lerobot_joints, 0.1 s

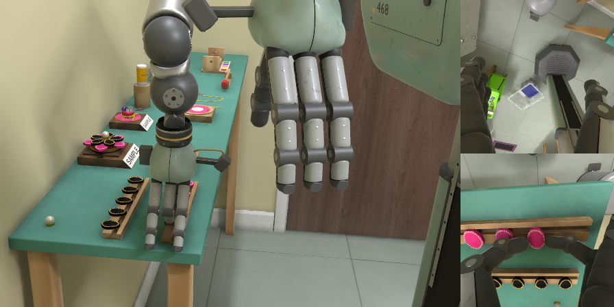R joints 90 24 -115 106 -68 -7 98, 450 -115 16, -1 -5 -100, 31 95 -5, 19, tips 0 -20 129, 23 95 136, 0 17 130, -23 95 136. L joints -21 137 34 131 -62 34 -108, 404 270 311, 0 0 -100, 0 -100 0, 126, tips 0 76 145, 23 -74 147, 0 -74 147, -23 -74 147. Torso joints 798. Base. Camera 570 704 488, -24 -89 -39, -97 24 4
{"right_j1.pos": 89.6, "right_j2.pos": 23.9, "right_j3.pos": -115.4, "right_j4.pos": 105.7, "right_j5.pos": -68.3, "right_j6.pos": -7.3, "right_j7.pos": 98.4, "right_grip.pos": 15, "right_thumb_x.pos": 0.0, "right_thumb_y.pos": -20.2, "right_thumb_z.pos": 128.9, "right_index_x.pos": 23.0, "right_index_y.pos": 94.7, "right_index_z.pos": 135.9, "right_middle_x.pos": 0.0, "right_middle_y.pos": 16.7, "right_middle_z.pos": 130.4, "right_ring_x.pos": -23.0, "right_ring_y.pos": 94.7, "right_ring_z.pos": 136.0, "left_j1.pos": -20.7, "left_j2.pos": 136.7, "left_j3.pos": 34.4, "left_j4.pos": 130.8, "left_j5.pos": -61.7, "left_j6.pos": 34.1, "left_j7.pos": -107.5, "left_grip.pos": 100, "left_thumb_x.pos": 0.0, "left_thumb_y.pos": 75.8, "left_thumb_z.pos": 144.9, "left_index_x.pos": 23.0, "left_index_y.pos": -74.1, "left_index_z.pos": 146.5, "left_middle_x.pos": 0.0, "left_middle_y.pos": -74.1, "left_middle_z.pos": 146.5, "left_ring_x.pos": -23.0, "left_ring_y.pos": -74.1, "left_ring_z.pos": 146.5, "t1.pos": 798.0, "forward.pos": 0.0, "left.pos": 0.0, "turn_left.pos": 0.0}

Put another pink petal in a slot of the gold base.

{"right_j1.pos": 91.9, "right_j2.pos": 25.6, "right_j3.pos": -114.5, "right_j4.pos": 108.4, "right_j5.pos": -69.8, "right_j6.pos": -6.0, "right_j7.pos": 96.8, "right_grip.pos": 4, "right_thumb_x.pos": 0.0, "right_thumb_y.pos": -17.6, "right_thumb_z.pos": 127.9, "right_index_x.pos": 23.0, "right_index_y.pos": 95.3, "right_index_z.pos": 135.7, "right_middle_x.pos": 0.0, "right_middle_y.pos": 13.4, "right_middle_z.pos": 129.3, "right_ring_x.pos": -23.0, "right_ring_y.pos": 95.3, "right_ring_z.pos": 135.7, "left_j1.pos": -20.7, "left_j2.pos": 136.7, "left_j3.pos": 34.4, "left_j4.pos": 130.9, "left_j5.pos": -61.7, "left_j6.pos": 34.1, "left_j7.pos": -107.5, "left_grip.pos": 100, "left_thumb_x.pos": 0.0, "left_thumb_y.pos": 75.8, "left_thumb_z.pos": 144.9, "left_index_x.pos": 23.0, "left_index_y.pos": -74.1, "left_index_z.pos": 146.5, "left_middle_x.pos": 0.0, "left_middle_y.pos": -74.1, "left_middle_z.pos": 146.5, "left_ring_x.pos": -23.0, "left_ring_y.pos": -74.1, "left_ring_z.pos": 146.5, "t1.pos": 798.1, "forward.pos": 0.1, "left.pos": 0.0, "turn_left.pos": 0.0}
